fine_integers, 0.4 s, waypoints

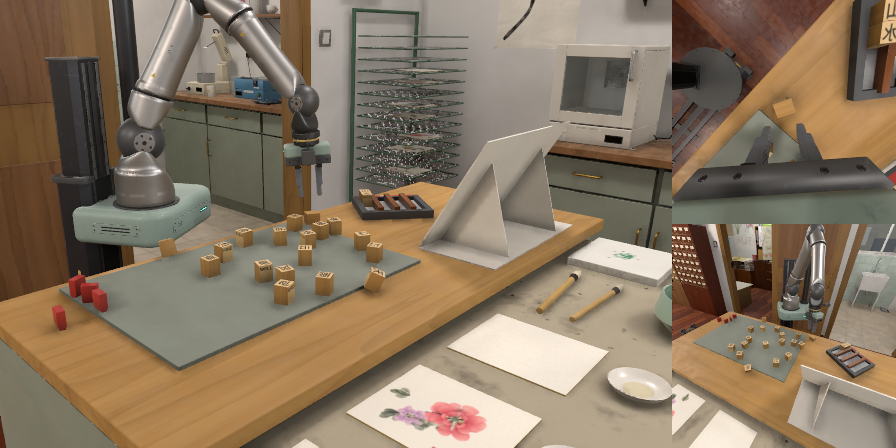R 457 67 90, 6 4 -100, 94 34 7, 35. Base. Camera 835 -1341 468, -21 93 -30, 98 22 1
45703,6685,8954,17898,25515,1092,3490,0,0,0

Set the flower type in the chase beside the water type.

38913,-2453,8979,17888,25298,1635,3490,4,3,1
